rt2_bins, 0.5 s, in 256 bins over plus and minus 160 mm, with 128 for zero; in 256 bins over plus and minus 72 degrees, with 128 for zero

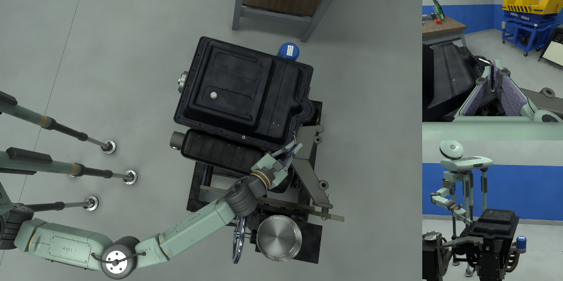R 514 830 1023, -13 94 -32, 99 14 0, 4. Camera 476 552 1885, -14 9 -99, 56 83 0

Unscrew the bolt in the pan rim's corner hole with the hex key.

0 127 127 128 128 128 105 255
